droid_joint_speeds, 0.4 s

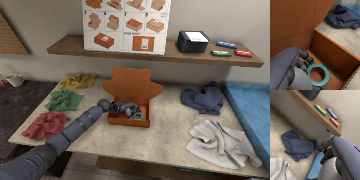R joints 1 62 41 122 77 -92 6, 421 -439 1165, 16 3 -99, 97 16 17, 41, tips 15 8 124, 15 85 125, 6 43 75, -10 41 66, -21 39 59. L joints 24 28 -37 86 75 -48 8, 522 50 842, -26 -64 -72, -93 38 0, 34, tips 15 -12 125, 15 -79 126, 6 -45 63, -10 -43 56, -22 -42 51. Torso joints 749. Base. Head 8 45. Camera 131 11 1463, 70 10 -71, 14 -99 0

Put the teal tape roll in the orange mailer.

[0.00, 0.00, 0.00, 0.00, 0.00, 0.00, 0.00, 0.57, 0.000, 0.000, 0.000, 0.000, 0.000, 0.000, 0.000, 0.000, 0.000, 0.000, 0.000, 0.000, 0.000, 0.000, 0.000, 0.00, -0.01, 0.00, -0.01, 0.00, 0.00, -0.01, 0.58, -0.002, 0.032, 0.001, 0.000, -0.029, 0.002, 0.000, 0.000, 0.000, 0.000, 0.002, 0.000, 0.000, 0.000, 0.000, 0.000, 0.000, 0.000, 0.000, 0.00, 0.00]
